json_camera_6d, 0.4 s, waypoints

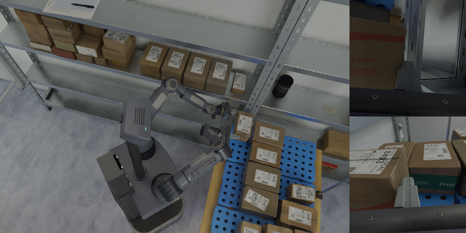R 412 136 1823, 96 20 20, -9 89 -44, 0. L 430 -30 1912, 92 9 37, -10 -88 47, 0. Base. Camera 2583, 2 -48 -87
{"right": {"position": [0.412, 0.136, 1.823], "rotation": [0.262, -0.410, -0.874, -0.091, 0.891, -0.445], "gripper": 0.000}, "left": {"position": [0.430, -0.030, 1.912], "rotation": [-0.368, 0.470, 0.802, -0.100, -0.878, 0.469], "gripper": 0.000}, "base": [0.000, 0.000, 0.000]}

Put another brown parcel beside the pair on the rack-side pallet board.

{"right": {"position": [0.419, 0.146, 1.892], "rotation": [0.257, -0.411, -0.875, -0.073, 0.894, -0.442], "gripper": 0.000}, "left": {"position": [0.438, -0.005, 1.974], "rotation": [-0.369, 0.472, 0.800, -0.076, -0.874, 0.480], "gripper": 0.000}, "base": [0.000, 0.000, 0.000]}
